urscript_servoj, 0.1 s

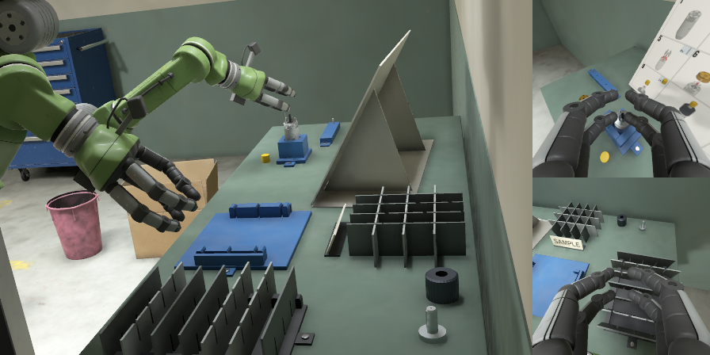R joints 23 -20 84 63 59 -107 95, 599 -304 167, 69 16 -71, 23 -97 0, 17, tips 18 -16 146, 18 17 146, -18 17 146, -18 -17 146. L joints 8 -28 76 72 -10 -86 151, 573 406 144, 57 63 -53, 74 -67 0, 8, tips 18 13 147, 18 -12 146, -18 -13 147, -18 12 146. Torso joints 645. Base. Camera 947 -1048 469, -28 91 -32, 96 25 -12
servoj([0.4029, -0.3565, 1.4711, 1.0988, 1.0247, -1.8635, 1.6667]) # right
rq_move(220) # right
set_thumb([0.018, -0.016, 0.146]) # right
set_index([0.018, 0.017, 0.146]) # right
set_middle([-0.018, 0.017, 0.146]) # right
set_ring([-0.018, -0.017, 0.146]) # right
servoj([0.1441, -0.4866, 1.3246, 1.2570, -0.1673, -1.5016, 2.6268]) # left
rq_move(238) # left
set_thumb([0.018, 0.013, 0.147]) # left
set_index([0.018, -0.012, 0.146]) # left
set_middle([-0.018, -0.013, 0.147]) # left
set_ring([-0.018, 0.012, 0.146]) # left
set_torso([0.645])
set_base([0.000, 0.000, 0.0000])

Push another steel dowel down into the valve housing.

servoj([0.4027, -0.3551, 1.4710, 1.0979, 1.0245, -1.8637, 1.6668]) # right
set_thumb([0.018, -0.017, 0.146]) # right
servoj([0.1437, -0.4853, 1.3289, 1.2578, -0.1643, -1.5088, 2.6260]) # left
rq_move(239) # left
set_thumb([0.018, 0.012, 0.146]) # left
set_index([0.018, -0.011, 0.146]) # left
set_middle([-0.018, -0.012, 0.146]) # left
set_ring([-0.018, 0.013, 0.146]) # left
